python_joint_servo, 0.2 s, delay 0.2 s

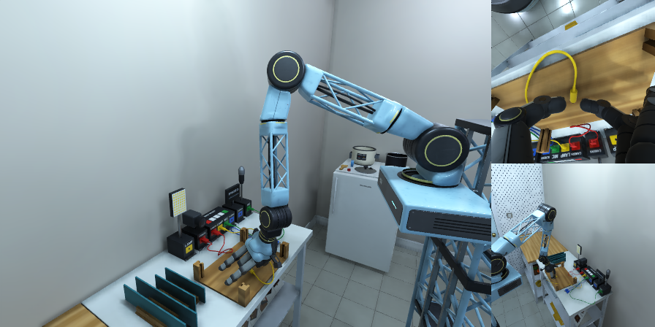R joints -3 61 14 124 54 -34 -92, 598 75 37, 32 -21 -93, 67 74 6, 22, tips 0 -24 158, 30 125 157, 0 22 160, -30 122 159. Torso joints 757. Camera 382 921 710, 27 -92 -28, -96 -29 1
arm.servo_j([-0.045, 1.059, 0.252, 2.162, 0.942, -0.597, -1.607])
arm.gripper.move(0.022)
arm.move_thumb(0.000, -0.024, 0.158)
arm.move_index(0.030, 0.125, 0.157)
arm.move_middle(0.000, 0.022, 0.160)
arm.move_ring(-0.030, 0.122, 0.159)
torso.move(0.757)

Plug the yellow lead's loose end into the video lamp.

arm.servo_j([-0.044, 1.080, 0.252, 2.151, 0.926, -0.605, -1.595])
arm.move_ring(-0.030, 0.125, 0.157)
